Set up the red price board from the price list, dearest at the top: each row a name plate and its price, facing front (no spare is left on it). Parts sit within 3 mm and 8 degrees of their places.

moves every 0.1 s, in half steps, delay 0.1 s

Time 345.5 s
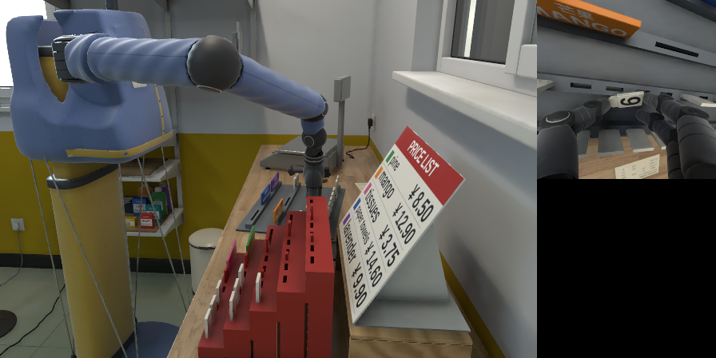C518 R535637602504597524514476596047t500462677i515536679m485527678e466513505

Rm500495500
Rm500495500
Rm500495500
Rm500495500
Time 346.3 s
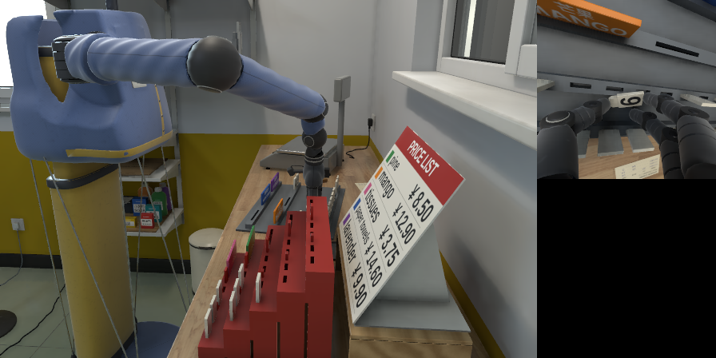C518 R535637602504597524514476596041t500462677i515536679m485515678e466513505

Rm500495500
Rm500495500
Rt500503499i500497499m500499499
Rt500507499i500494499m500497498
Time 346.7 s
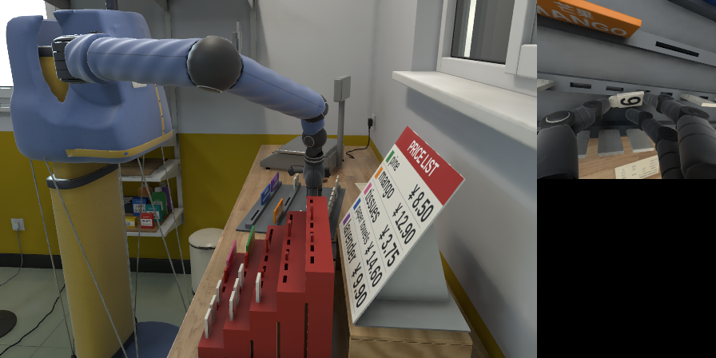C518 R535637602504597524514476596038t500462677i515536679m485509678e466513505

Rt500511498i500491498m500496497
Rt500508498i500493498m500497498
Rt500504499i500494499m500500501
Rm500501501
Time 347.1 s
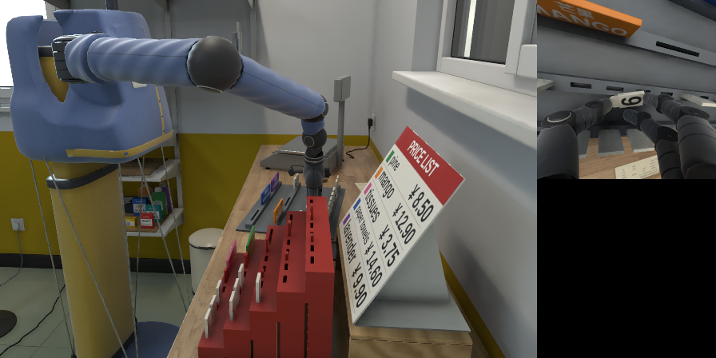C518 R535637602504597524514476596033t500465676i515536678m485505676e466513505

hold
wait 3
R498500504
hold
hold
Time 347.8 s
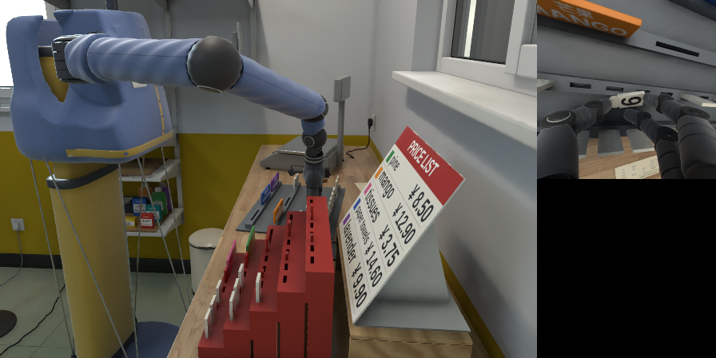C518 R535637602504597524514476596035t500464676i515536678m485507677e466513505

R497496502
R497492502
R498486504
R499482503t500504499
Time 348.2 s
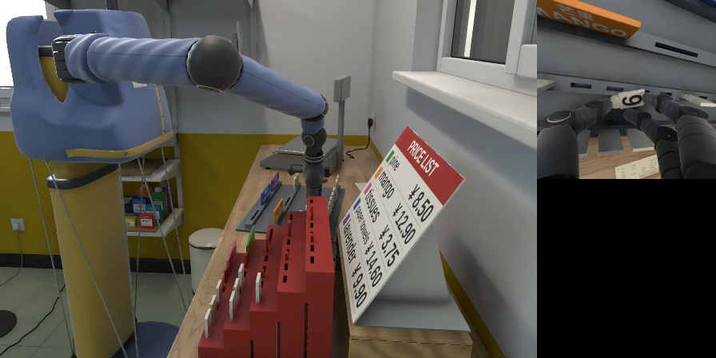C518 R535636602504597524514476596031t500466676i515533678m485507677e466513505

R499474503t500503500i500497500m500499500
R498464501t500504500i500497500m500498500
R498454501t500501501i500499500m500500501
R499458503t500503501i500496501
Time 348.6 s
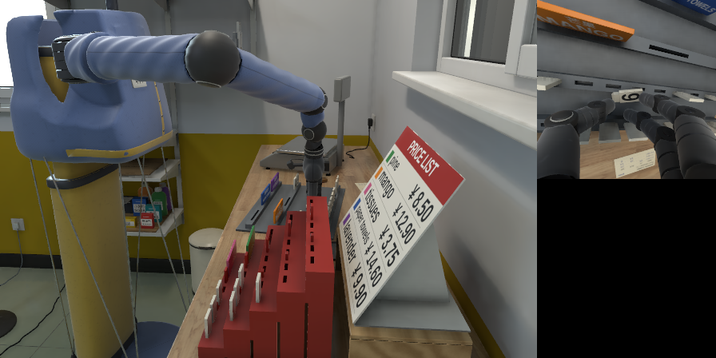C518 R534630602504597524514476596024t500470676i515529677m485506677e465511504

Rt500503501m500501501
Rt500504501i500496501
Rt500505500i500495500
Rt500505500i500494500
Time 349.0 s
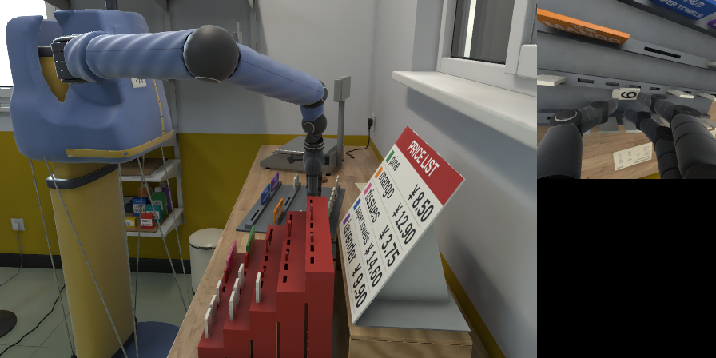C518 R535627602504597524514476596020t500474677i515525678m485507678e465508504

Rt500506500i500494500
Rt500505500i500494500
Rt500505500i500494500
Rt500505500i500494500
